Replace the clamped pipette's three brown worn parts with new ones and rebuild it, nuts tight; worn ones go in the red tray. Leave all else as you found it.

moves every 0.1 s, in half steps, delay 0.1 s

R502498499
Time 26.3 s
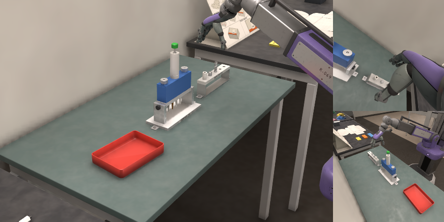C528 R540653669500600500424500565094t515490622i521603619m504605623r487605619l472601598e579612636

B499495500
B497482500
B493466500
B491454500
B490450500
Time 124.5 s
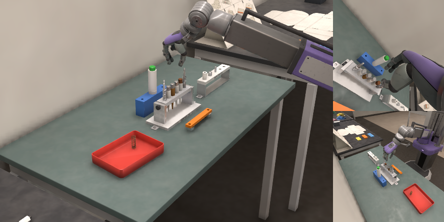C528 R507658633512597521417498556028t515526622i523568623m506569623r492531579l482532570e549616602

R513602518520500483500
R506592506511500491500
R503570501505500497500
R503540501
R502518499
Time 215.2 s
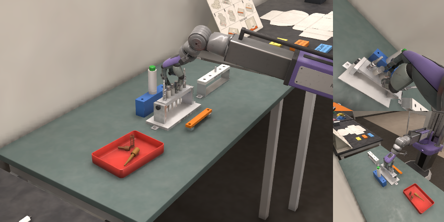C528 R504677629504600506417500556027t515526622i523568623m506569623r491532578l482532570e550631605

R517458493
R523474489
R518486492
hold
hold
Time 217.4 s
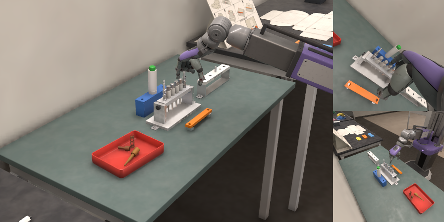C528 R522672620502600503417500556043t515505622i515591622m506536587r491532578l482532570e570630597

R536594486495500503500t500508500i500494501
R521592492t500506500i500491501
R511578496497500502500t500504500i500489501
R506556499t500504500i499489500
R503534501t500504500i499490500
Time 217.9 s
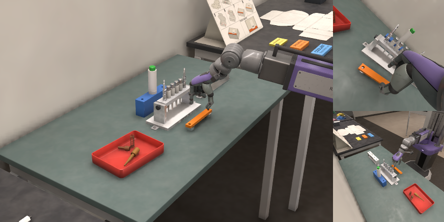C528 R528694616500600500417500556027t515516622i516579623m506536587r491532578l482532570e577648595

R503518501t500505500
Rt500506500
Rt500499499i501494499
Rt500496500i500499500
Rt500498500
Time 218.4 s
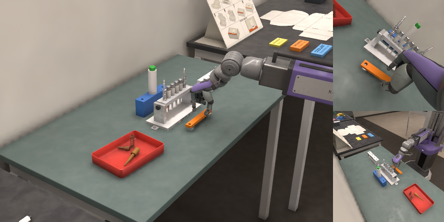C528 R528698616500600500417500556017t515521622i515569623m506536587r491532578l482532570e577650595

Rt500504500
R501498502t501507499i501495499
Rt500504500i500501500
Ri500502500
hold
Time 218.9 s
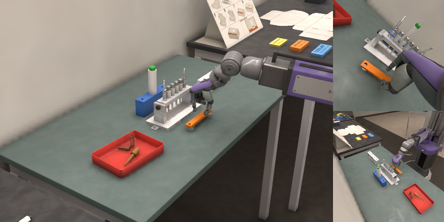C528 R528698616500600500417500556013t515524621i515567623m506536587r491532578l482532570e577650595

Ri500501500
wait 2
R503512501
R503526501
R501530502
R501526502
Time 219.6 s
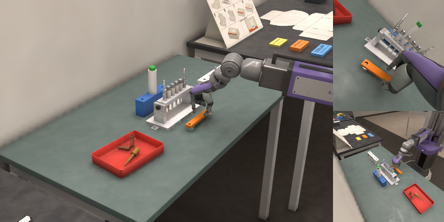C528 R528701616500600500417500556015t515524622i515570623m506536587r491532578l482532570e577653595

R503516501
hold
hold
hold
R501496502498498501500t500504500i500497500
Rt500507500i500496500
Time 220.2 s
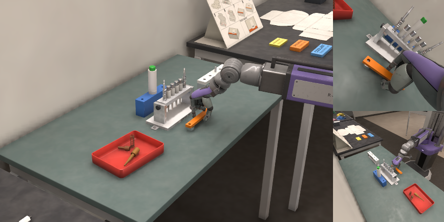C528 R528704616500600500417500556015t515524622i515570623m506536587r491532578l482532570e577655596

R503498501t500505500i500495500
Rt500504500i501495499
Rt500504500i501495499
Rt500504500i500497500
Rt500503499i500499500
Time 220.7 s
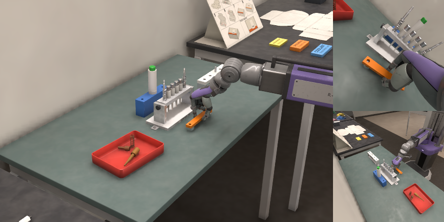C528 R528704616500600500417500556006t515530622i516564622m506536587r491532578l482532570e577655596

Rt501509496i501492498m500499497r500499497l501500498
Rt501515494i502484496m500498496r501499496l502499496
Rt501516494i502483496m500498496
R501486502m500498496r500499496l502499496
R501464502m500498496r500499496l501499496
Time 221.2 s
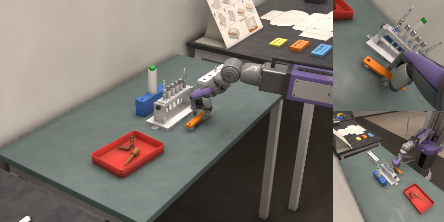C528 R528704616500600500417500556002t515532621i515564622m506534583r492531575l483531566e577655596

R496436505t502516494m500499496r500499496
R484412512500502500500m501499496r500499496l501500496
R471398522m501499496r500499496l501500496
R462396529m500499496r500499496
R453398535m500499496r500499496l500500497
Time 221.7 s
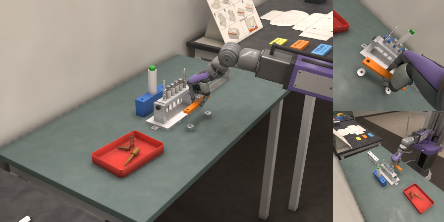C528 R524685619500600500417500556002t515531621i516563622m507532577r492529569l484530560e571637599

R448402538m500499496r500500496
R443408541
R442422543501502502500m500500497r500500497l500501499
R449448539
R465484527
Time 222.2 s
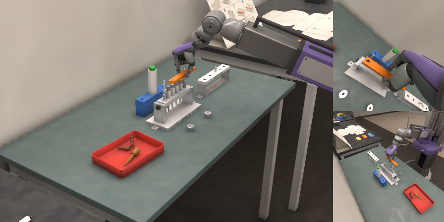C528 R510663629500600500418500557001t515531621i516563622m507532572r492529565l483531557e556619608

R483506515m500501498r500500498l501500500
R496508505
hold
hold
R503498501
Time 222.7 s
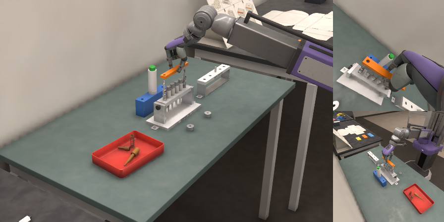C528 R506663632500600500418500557002t515531621i516563622m507533570r492528564l483531556e553620610

hold
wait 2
R503500501501502502500
R503504501500504504500
R503512501
R503516501
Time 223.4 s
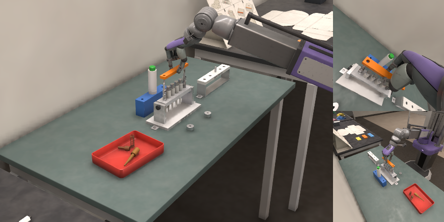C528 R506665632498600500419498558002t515531621i516563622m507533570r492528564l483531556e554622609

R503518501
R503514501
R503508501
hold
hold
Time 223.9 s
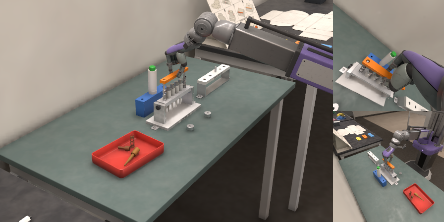C528 R506668632498600500419498559002t515531621i516563622m507533570r492528564l483531556e554625609

hold
R504510500
R504522500
R503528501
R503524501
R503514501
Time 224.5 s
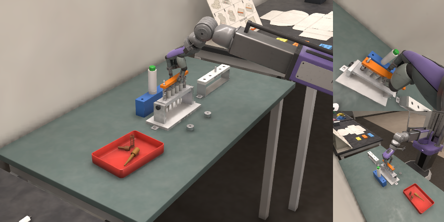C528 R506674632498600500419498559002t515532621i516563622m507533570r492528564l483531556e554629609

Rt503516494
hold
hold
Rt501508497i501493498
Rt499500500i500501500r500500501
Rt500499500r500500501
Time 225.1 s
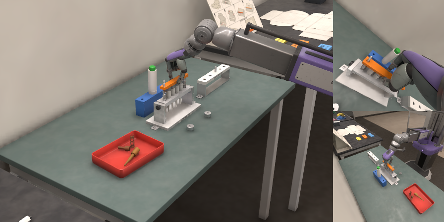C528 R506674632498600500419498558003t515531621i515564622m507533570r492528564l483531556e555630609

Rt500499500r500500499
Rt500499500i499500500r500500499
Rt500499500i500501500
Rt500495500i499505501m500500501r500500501l500500501
Rt500492500i500508500m500500503r499501506l500500502
Rt500489500i500511500m500502511l499500508
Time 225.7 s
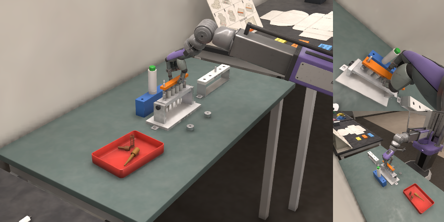C528 R506674632498600500419498559009t515527622i515568623m507533570r493528565l483531557e555630609

Rt500490500i500510500m500501507r499503507l500499508
Rt500494500m499502510r499502508l499501510
Rm499502507
Rm499502507l500502505
Rm500501503r500500501
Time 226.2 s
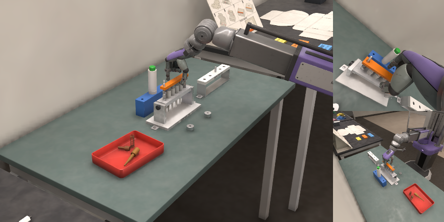C528 R506674632498600500419498559026t515516622i515579623m506535582r491531576l482531567e555630609

Rm500501502r500500501l500501502
hold
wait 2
R503484501m500500501
R503462501498500501500
R499442505492500507500
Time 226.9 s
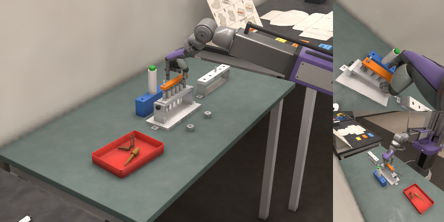C528 R506671632498600500419498559027t515516622i515579623m506536587r491531579l482532570e554628610

R490432515480498514500
R472440528470498520500
R453458542467498522500
R440478552467498522500
R436486554467496522500
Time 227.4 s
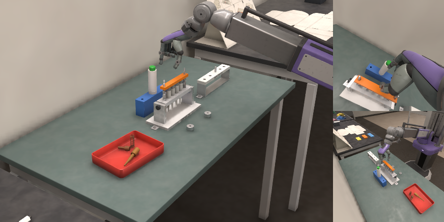C528 R496659639483596477418500557027t515516622i515579623m506536587r491531579l482532570e551619626

R442490548472498519500
R453492539479498515500
R471494526487500510500
R488496512
R499498503
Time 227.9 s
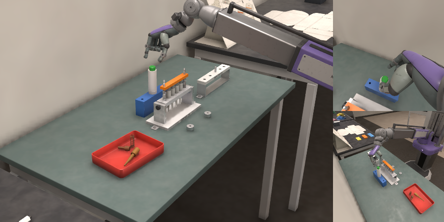C528 R485658647474588461417500556027t515516622i515579623m506536587r491531579l482532570e544621640

hold
hold
hold
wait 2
R504516500
R504536500
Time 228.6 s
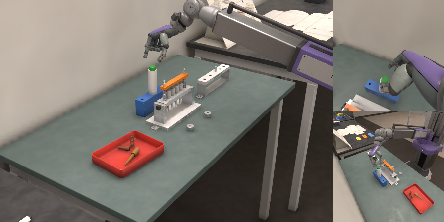C528 R485659647474588462417500556027t515516622i515579623m506536587r491531579l482532570e544622640

R503554501
R503556501
R503552501
R504540500
R504522500
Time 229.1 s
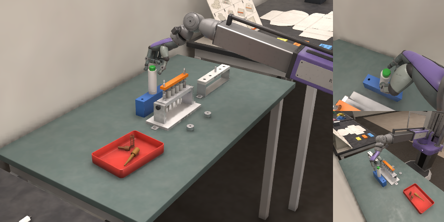C528 R485672647474588461417500556027t515516622i515579623m506536587r491531579l482532570e545634640

hold
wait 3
Rt500502500
Rt500506500i500496500
Rt500509500i500493500
Rt500509500i500492500
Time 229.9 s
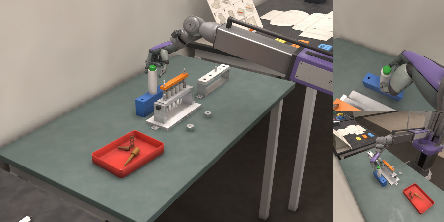C528 R486673647474588462417500556023t515519622i515578623m506536587r491531579l482532570e545635640

Rt500507500i500493500
Rt500502500i500492499
Rt500502500
Rt501502499i501493499m500500499r500500499
Rt501510497i501489499m500499497r500499496l501499498
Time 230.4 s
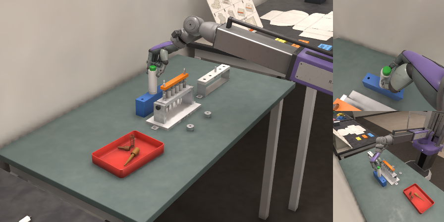C528 R486673647474588462417500556013t515525622i515568623m506536587r491531578l482532570e545635640

Rt502517495i502483497m500498496l502499496
R502486499t502517495m500498496r500499496
R502468499t502518494i503482496m500498496r500499496l502500496
R506442499t502519494m500498496r500499496l501499496
R511420496m500499496r500499496l501499496
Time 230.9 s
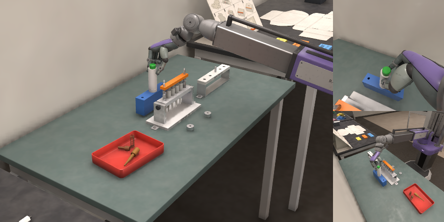C528 R486668646474588462417500557010t515526622i515566623m506533581r491530573l483531564e545630640

R517404493t502518495m500499496r500499496l501499496
R521398488m500499496r500499496l501500496
R526398485498500501500m501499496r500499496
R531398482i502483496m501499496r500499496l500500498
R536402479m500499496r500500496l500500498
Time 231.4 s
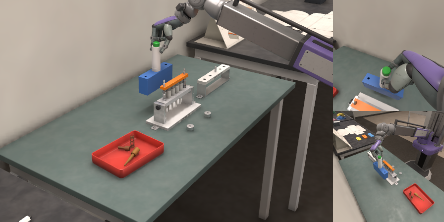C528 R491644643473588461418500557009t514526622i516566623m507532575r492528568l484530558e550609637

R541404476
R549420469t503518494m500500497r500500497l500501499
R559440463
R558468464m500501498r500500497
R547492473
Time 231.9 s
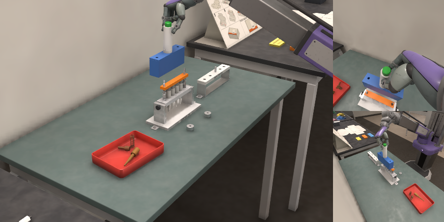C528 R502627636473588461418500557009t515526622i515567623m507532571r492528565l483531556e558596631

R531506482
hold
hold
hold
hold
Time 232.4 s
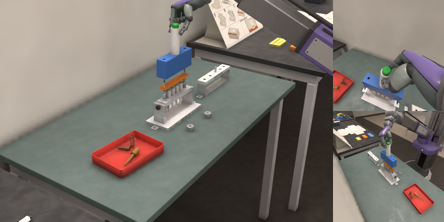C528 R506628633473588461418500557009t515526622i515567623m507532570r492528564l483531556e564596627

hold
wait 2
R501500502
R501506502497500499500
R501520502
R504534502
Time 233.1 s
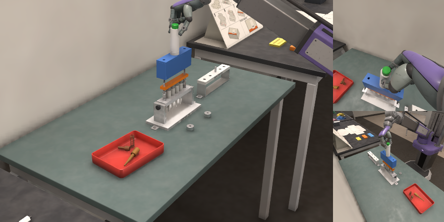C528 R506629633474588460418501557009t515526622i515567623m507532570r492528564l483531556e564598628

R504552502
R503560501
R503554501
R503538501
R504520500
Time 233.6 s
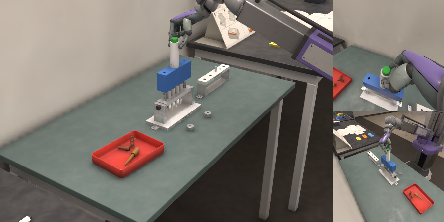C528 R506643633474588460417501556009t515526622i515567623m507532570r492528564l483531556e564610628

hold
hold
R503494501
hold
hold
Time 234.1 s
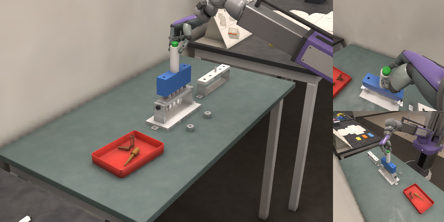C528 R506645633474588460418501557009t515526622i515567623m507532570r492528564l483531556e564611628

hold
hold
hold
hold
R503498501
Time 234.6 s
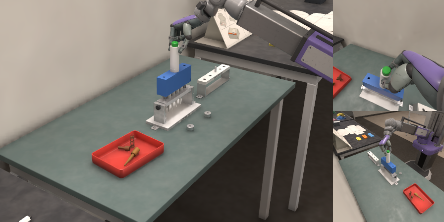C528 R506645633474588460418501557009t515526622i515567623m507532570r492528564l483531556e564611628

R501502502498500501500
R503506501
R503508501
R503508501
R503510501
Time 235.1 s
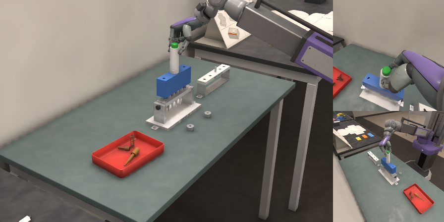C528 R506647633474588459418501557009t515526622i515567623m507532570r492528564l483531556e564613628

R503510501
R504508500
R504508500
R503508501
R503508501
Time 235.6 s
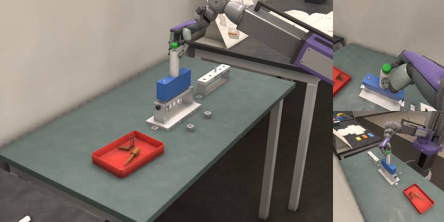C528 R506650633474587459418501557009t515526622i515567623m507532570r492528564l483531556e564616628

R503506501
hold
hold
R503496501
hold
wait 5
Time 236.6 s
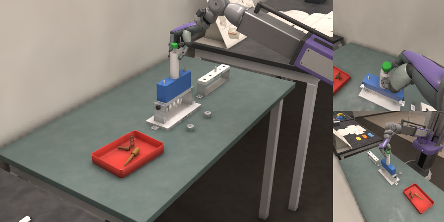C528 R506651633474588459418501557011t515524622i515567623m507532570r492528565l483531556e564616628

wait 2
R503498501t500509498i501491499r500500499
Rt500499500i500499500r500499500l500499500
Ri500501500r499500500l500500499
Rr500500499l500501500
Rt500500499i500501500r500501500l500501500
Rt500499500i500501500l500500501
Rt500496500i500506500m500500501l500500501
Rt500493500i500509500m500502505r500500503l500499505
Rt500495500m500502507l500499508
Rt500498500i500504500m500500509r500502509l500500507
Rm499502509l500501509
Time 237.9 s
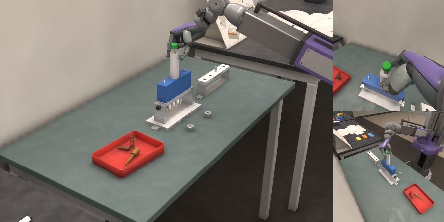C528 R506651633474588459418501557023t515518622i515577623m507534576r492528569l482530561e564616628

Rm499502505r500501505
Rm499503505r500501503l500502504
Rm500501504r500501503l500501502
Rl500501502
hold
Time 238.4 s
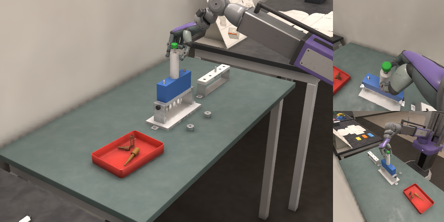C528 R506651633474588459418501557024t515518622i515577623m506536585r492531577l482532568e564616628

R503486501m500500501l500500502
R503466501
R503446501
R503434498
R512428497
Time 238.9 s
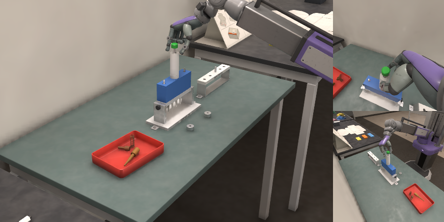C528 R506642633474588460418501557024t515518622i515577623m506536587r492531578l482532570e564609628

R528428497
R555448495
R583484491
R594526486502500499500
R586560489503500498500
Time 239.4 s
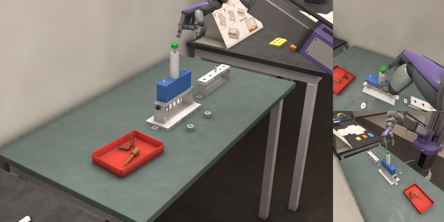C528 R520635631473588460418501557024t515518622i515577623m506536587r492531578l482532570e578603626

R569584492505500497500
R554598494508500493500
R541602495509500492500
R532604495510500494500
R526606496512500493500
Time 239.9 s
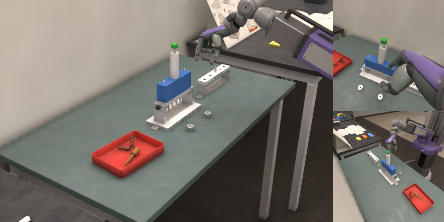C528 R533656630477591465418501557024t515518622i515577623m506536587r492531578l482532570e588619621

R520608495511500491500
R514606496511498491500
R512608497512498493500
R509602499510500494500
R506594499509502495500
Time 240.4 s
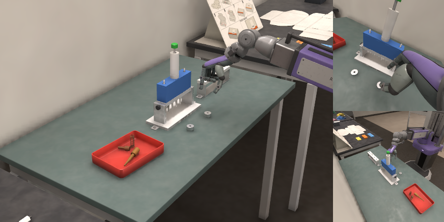C528 R537687629483595475417500556024t515518622i515577623m506536587r492531578l482532570e591644616

R503574498507500496500
R503546498505500497500
R503526501
R503518501
R500512500
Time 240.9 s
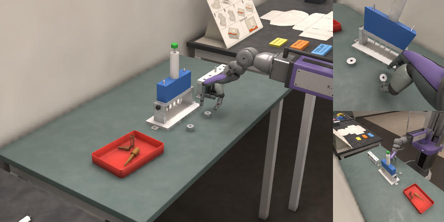C528 R537699629485596478418500557024t515518622i515577623m506536587r492531578l482532570e591653614

hold
hold
hold
R503498501
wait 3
R503512501502500499500
R503526501
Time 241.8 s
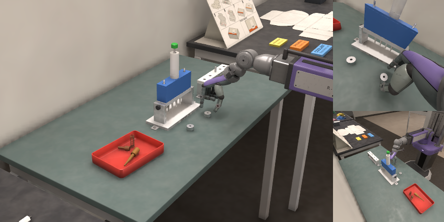C528 R537701629485597479418500557024t515518622i515577623m506536587r492531578l482532570e591655614

R504532500
R504526500
hold
hold
R500498500
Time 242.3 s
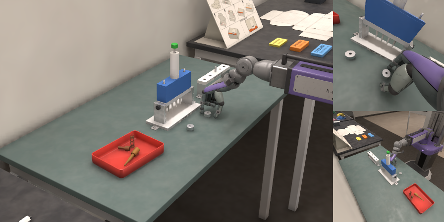C528 R538707629486597479418500557024t515518622i515577623m506536587r492531578l482532570e591660614

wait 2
R503498501
Rt500501500i500504500
Rt500504500i500501500
Rt500508500i500497500
Rt500510500i500493500
Rt500510500
Rt500503500i500494500
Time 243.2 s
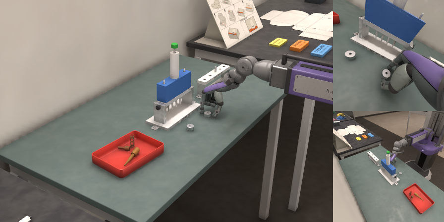C528 R538707629486597479418500557014t515526622i515574623m506536587r492531578l482532570e591660614

Rt500502500i500493499
Rt500499500i500493499
Rt500504499i500493499m500500499r500500499
Rt501510497i501490499m500498496r500499496l501500497
Ri501492499l502499496
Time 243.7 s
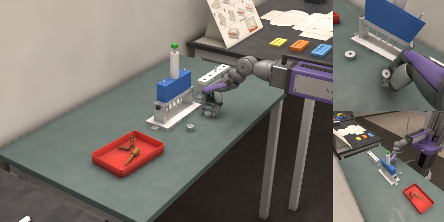C528 R538707629486597479418500557008t515529622i515567623m506536586r492531578l482532570e591660614

Ri501492499m500498496r500499496
Rt501510497i502490498m500498496r500499496l502499496
Rt501511497m500498496r500499496l501499496
Ri501489498m500499496r500499496l501499496
Ri501489498m501499496r500499496l501499496
